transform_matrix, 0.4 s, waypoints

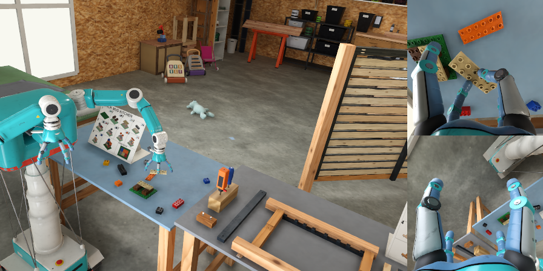R 458 -155 422, 0 0 -100, 0 100 0, 126, tips 0 -73 123, 72 0 123, 0 72 123, -72 0 123. L 528 419 89, 0 -1 -100, -59 81 -1, 18, tips 0 15 123, 75 0 121, 0 -16 123, -75 0 122. Base. Camera 1495 -794 1129, -44 77 -45, 84 54 10
right matrix: -1.000 -0.002 -0.001 0.458 -0.002 1.000 0.000 -0.155 0.001 0.000 -1.000 0.422; gripper: 0.126; thumb: 0.000 -0.073 0.123; index: 0.072 0.000 0.123; middle: 0.000 0.072 0.123; ring: -0.072 0.000 0.123
left matrix: -0.808 -0.589 0.001 0.528 -0.589 0.808 -0.008 0.419 0.003 -0.007 -1.000 0.089; gripper: 0.018; thumb: 0.000 0.015 0.123; index: 0.075 0.000 0.121; middle: 0.000 -0.016 0.123; ring: -0.075 0.000 0.122
base: 0.000 0.000 0.000

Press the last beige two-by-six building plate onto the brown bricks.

left matrix: -0.975 -0.223 0.000 0.519 -0.223 0.975 -0.012 0.336 0.003 -0.012 -1.000 0.082; gripper: 0.003; thumb: 0.000 0.007 0.119; index: 0.076 0.000 0.121; middle: 0.000 -0.003 0.116
